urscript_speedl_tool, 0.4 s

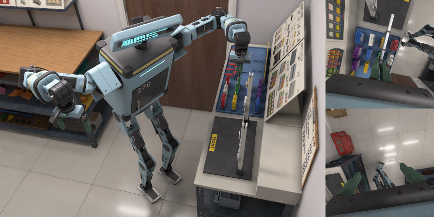R -470 1013 942, -1 100 0, -98 -1 21, 110. L 312 1206 1467, -1 100 -9, -96 1 28, 5. Base. Camera 1448, -7 70 71, 100 10 0

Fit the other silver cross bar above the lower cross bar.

speedl(in_tool([0.000, 0.000, 0.000, 0.00, 0.00, 0.00]), a=5) # right
rq_move(0) # right
speedl(in_tool([0.223, 0.058, -0.055, 0.01, 0.02, -0.02]), a=5) # left
rq_move(254) # left
set_base([0.000, 0.000, 0.000])
